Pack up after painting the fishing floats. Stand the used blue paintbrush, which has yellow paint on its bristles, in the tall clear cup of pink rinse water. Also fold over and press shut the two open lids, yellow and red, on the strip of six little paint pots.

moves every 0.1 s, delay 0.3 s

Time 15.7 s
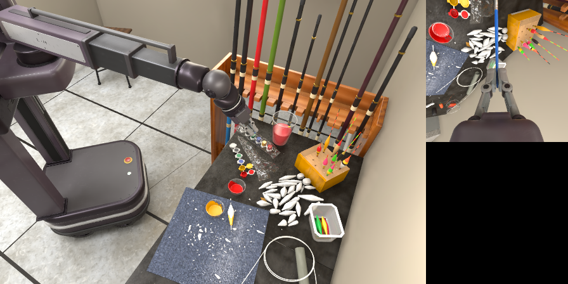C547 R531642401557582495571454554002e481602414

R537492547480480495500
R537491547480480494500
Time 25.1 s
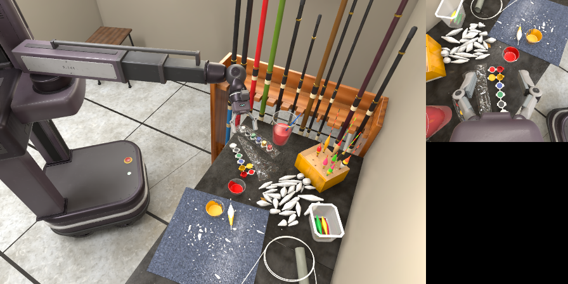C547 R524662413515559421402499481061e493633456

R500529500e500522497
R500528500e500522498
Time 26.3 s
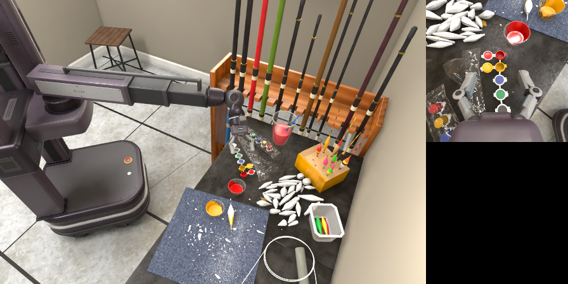C547 R524691413515561422402500481061e493662455

hold
R500499500
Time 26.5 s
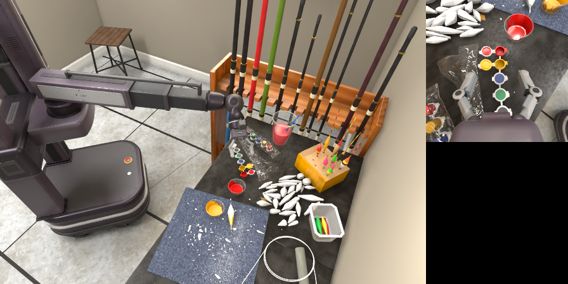C547 R524694413515560421402500481061e493666456

hold
hold
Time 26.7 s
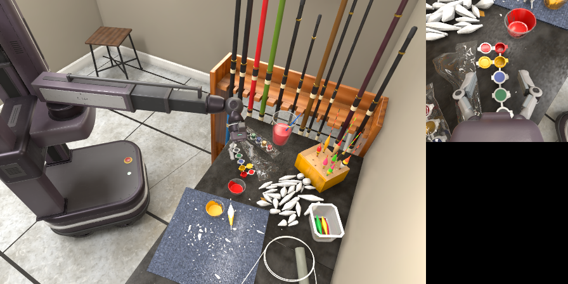C547 R524696413515559421402500481061e493667456

R501509497506504501500
R502516494512508501500
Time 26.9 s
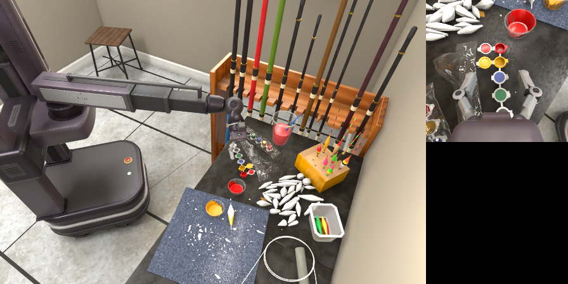C547 R524695413515559421402500481061e493667456

R503515493511506501500
R502511495508502501500
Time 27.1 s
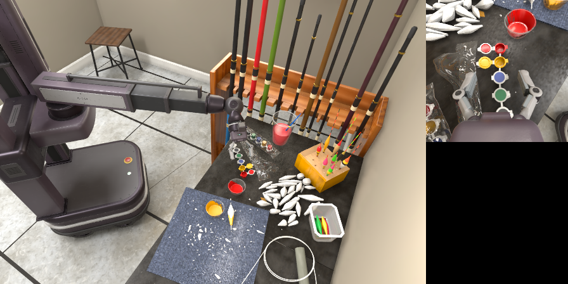C547 R524698412512564424401500485061e494667455

R501508495506500501500
R501505495504500501500
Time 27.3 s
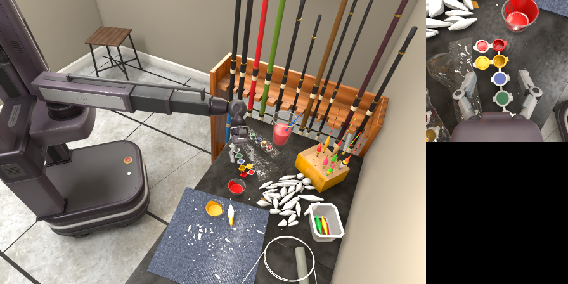C547 R525700411509569428401500488061e497667451

R501502495503500500500
R500501496
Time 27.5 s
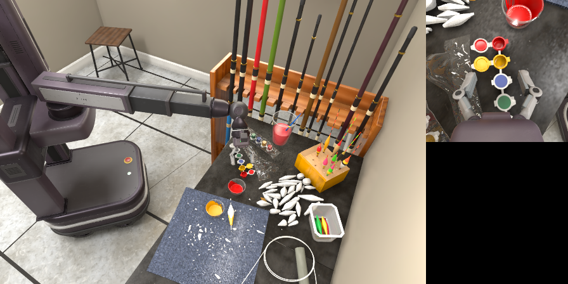C547 R525702410508572431401500488061e497667449

R500499497499500500500
R500497498497500500500
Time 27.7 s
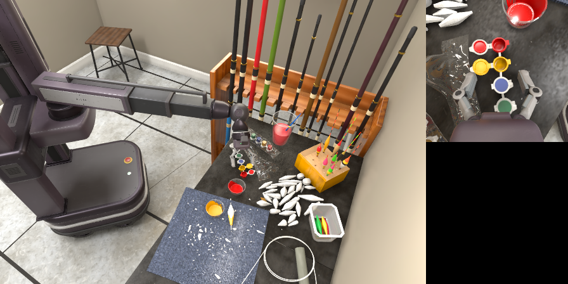C547 R525703409508574433401500488061e498667447

R500496499496500500500
R499494499495500499500
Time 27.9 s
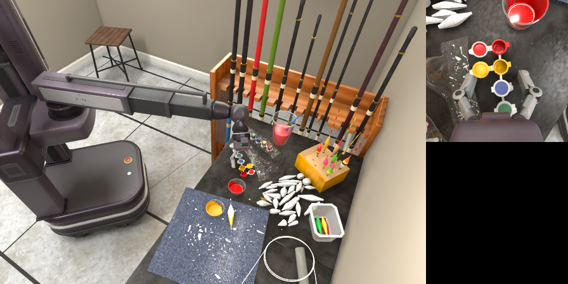C547 R525702408508573433401500488061e498667446

R498492499494500499500
R497492499493500499500
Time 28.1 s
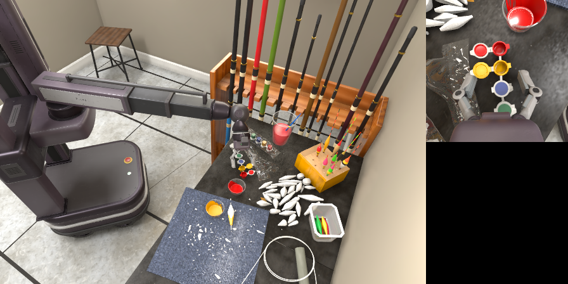C547 R525702408508572431401500488061e498667447

R496491499493500499500
R494491498493500500500
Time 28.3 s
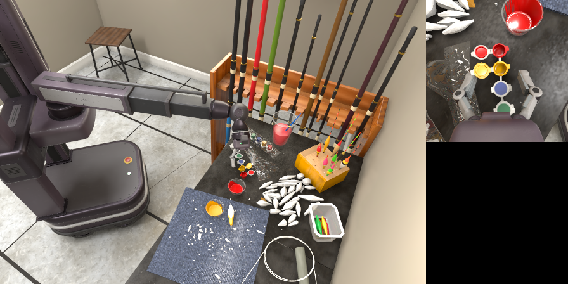C547 R525700407509568428401500488061e497667448

R493491497494500500500
R493492497495500499500
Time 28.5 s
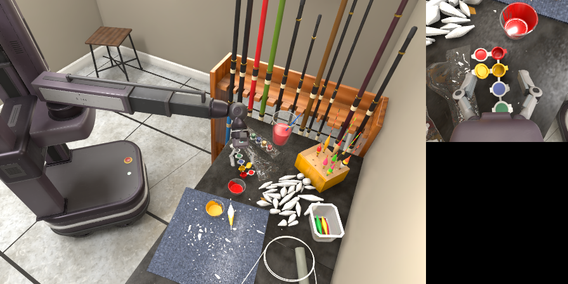C547 R524698407509564424401500488061e496667449

R495493497495500499500
R497493498495500500489
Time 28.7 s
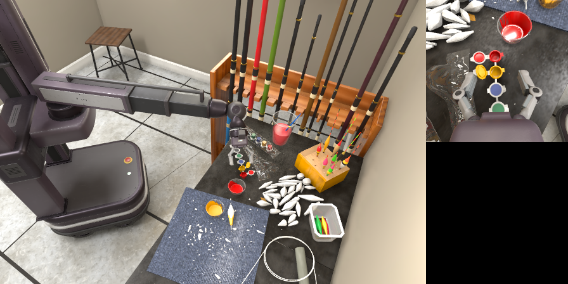C547 R522696407509560420401500488061e494667450

R497495499497500500500
R497498499499500500478
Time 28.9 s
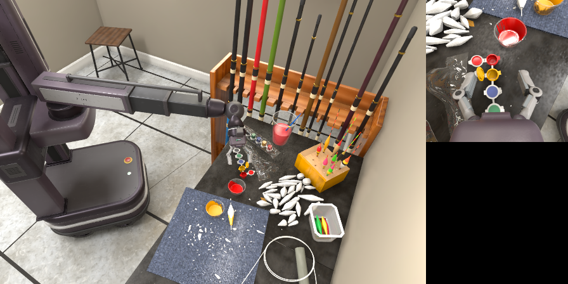C547 R521695406510557418401500488061e493667451

R498501499501500500500
R500504500503500500483
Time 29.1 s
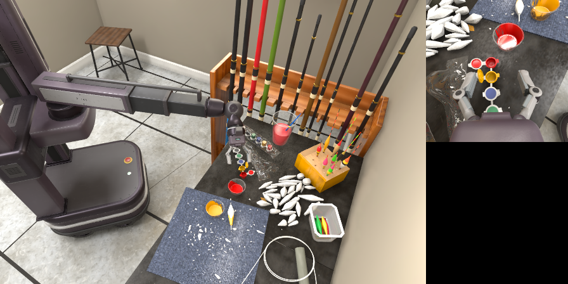C547 R521694406510555417401500488055e492667451

R501506500504500500500
R502507500505500501482
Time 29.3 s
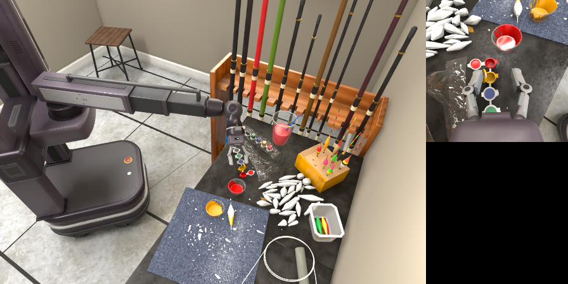C547 R520694406510556418401500488038e492667451

R501507501505500501500
R500506501505500500500
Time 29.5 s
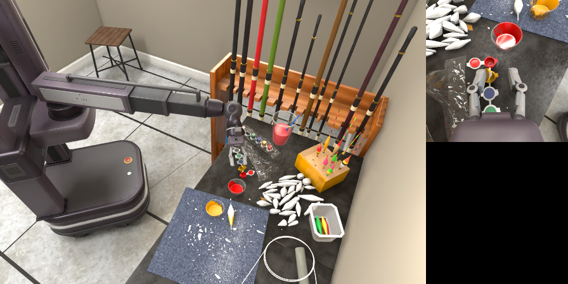C547 R521695406510558419401500488027e492667450

hold
R500503500502500501500
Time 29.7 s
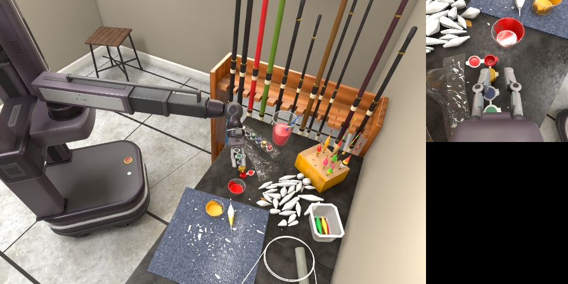C547 R521697406509562422401500488016e492667449

hold
hold
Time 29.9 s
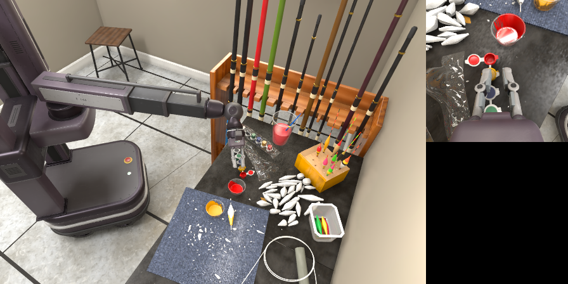C547 R521697406510562423401501488017e492667449

R501498501497501500500
R502493501494502500540
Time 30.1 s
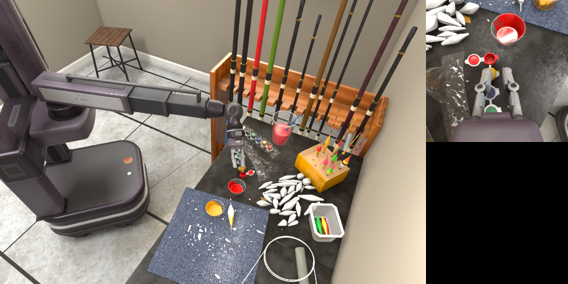C547 R521697406510563423401501488017e492667449

R500492498495502500540
R500495495498501500540
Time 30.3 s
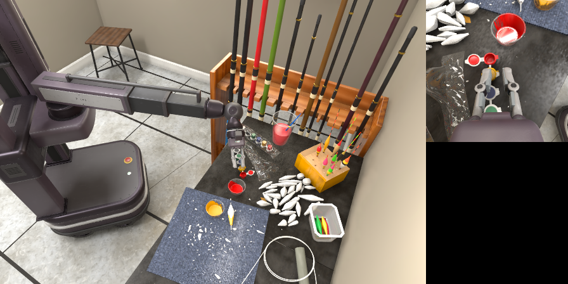C547 R521696406509560421401501489016e492667449

R507500495500500500536
R513504498503500501500
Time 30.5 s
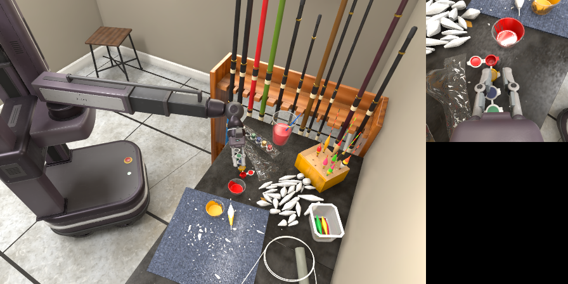C547 R521695406508558419400500490024e493667450

R512511499508500501500
R507514498512500501500
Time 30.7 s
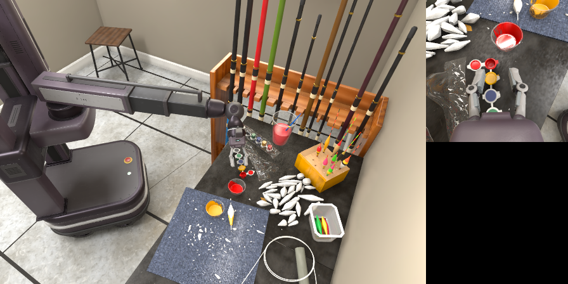C547 R522695404508558419400500490049e494667449

R502513496511500501500
R501511495509500501500
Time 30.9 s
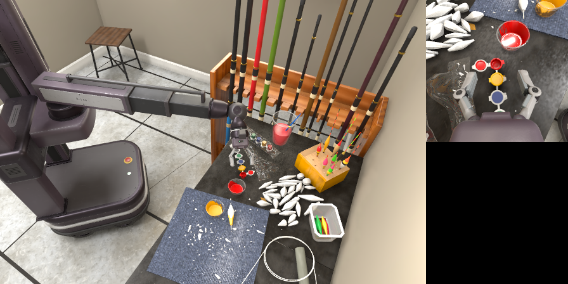C547 R525697404508562422400500490060e497667448

R501508495506500500500
R501505495504500500500
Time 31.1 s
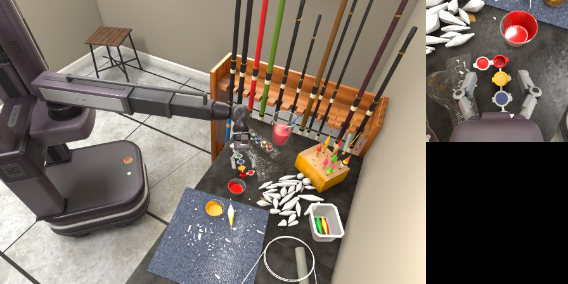C547 R526700404507568427400500490060e498666445

R500503496
R500502496501500500500
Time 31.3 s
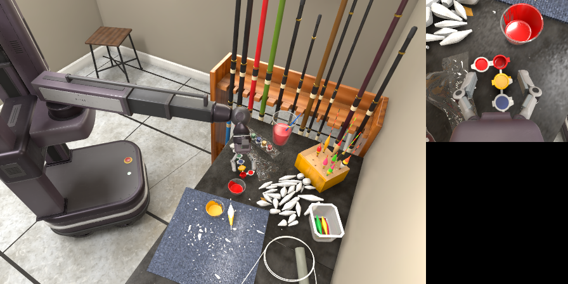C547 R526702402507572431400500490060e499667442

R500499497500500500500
R500497498498500500500
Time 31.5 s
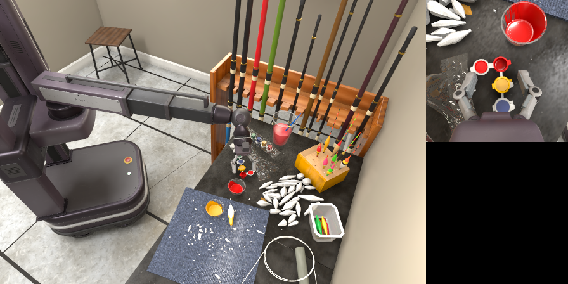C547 R526702401507573432400500490060e499667441

R500495498496500500500
R499494499495500499500
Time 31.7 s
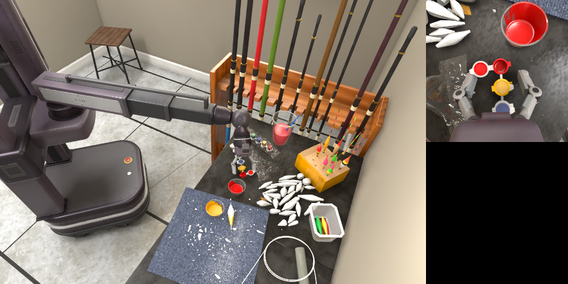C547 R526702401507573432400500490060e499667440

R498492499494500499500
R497491499493500500500
